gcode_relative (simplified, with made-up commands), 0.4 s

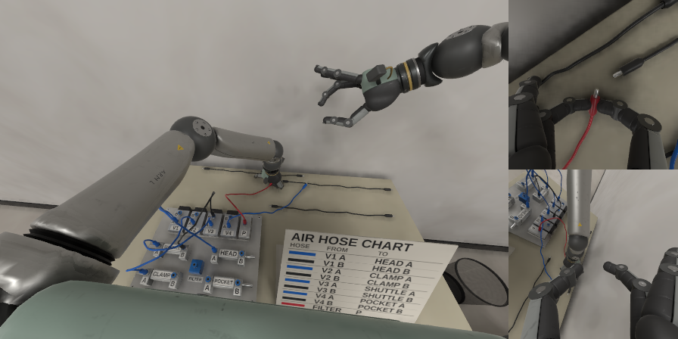R 560 -143 1315, 19 76 -62, 74 30 60, 30, tips 0 -25 145, 23 102 130, 0 23 147, -23 102 129. L 645 -31 854, 24 -7 -97, -56 -82 -8, 5, tips 0 13 128, 23 -82 143, 0 -10 130, -23 -90 138. Base. Head 6 49. Camera 133 5 1553, 65 7 -76, 10 -99 0

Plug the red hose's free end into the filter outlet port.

T1 G91 G1 X0.4 Y-0.1 Z-0.2 A0.0 B0.0 C0.0 S29.9
T2 G91 G1 X-21.8 Y-1.2 Z35.1 A-0.1 B0.0 C0.3 S0.0
T2 M100 (thumb) 0.0 2.8 3.0
T2 M100 (index) 0.0 5.3 2.5
T2 M100 (middle) 0.0 -4.5 5.3
T2 M100 (ring) 0.0 6.3 3.8
